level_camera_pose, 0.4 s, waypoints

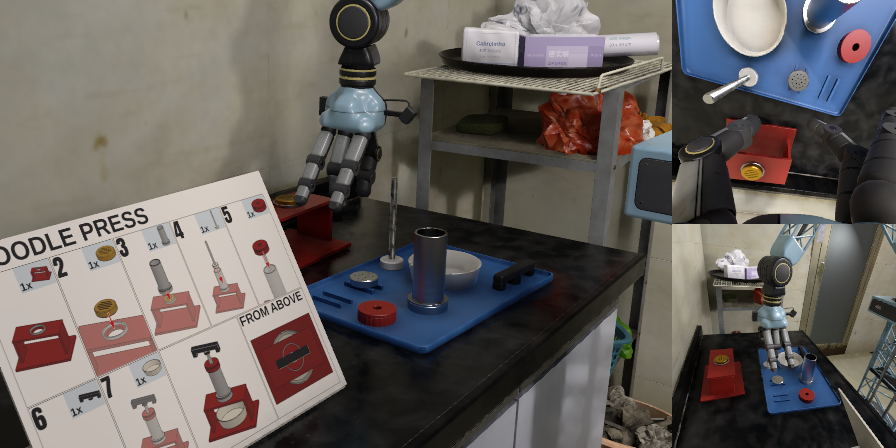R 33 378 1395, -2 100 0, -45 -1 -89, 63, tips 0 -44 176, 30 124 158, 0 42 178, -30 124 158. Camera 537, 0 30 95, 100 -1 0
R508594599498600500455499411063t500500500i500500500m500500500r500500500

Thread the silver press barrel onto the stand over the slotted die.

R535592569498600498464497407063t500500501i500501499r500501499
